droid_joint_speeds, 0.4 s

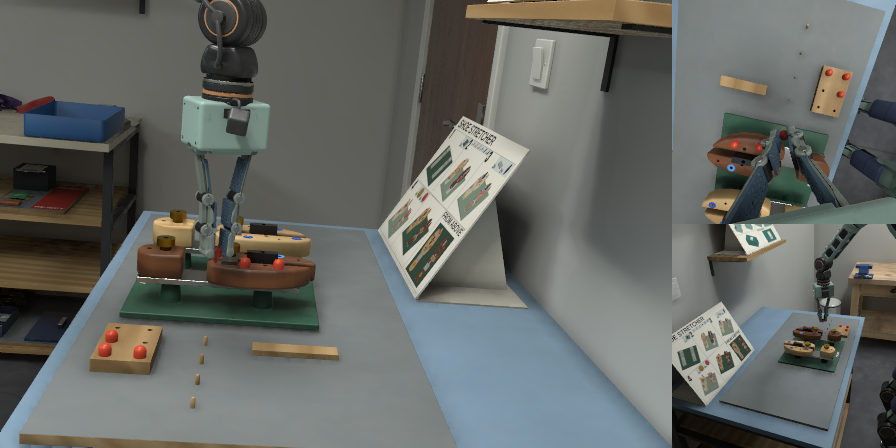R joints -14 35 -24 110 20 40 40, 490 -43 938, 0 -1 -100, -88 -48 1, 13. Torso joints 413. Base. Camera 546 -1031 1229, 9 96 -25, 99 -7 10

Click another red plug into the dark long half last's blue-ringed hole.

[-0.35, 0.29, -0.07, -0.60, 0.08, 0.34, 0.81, 1.00, 0.000, 0.000, 0.000, 0.000]
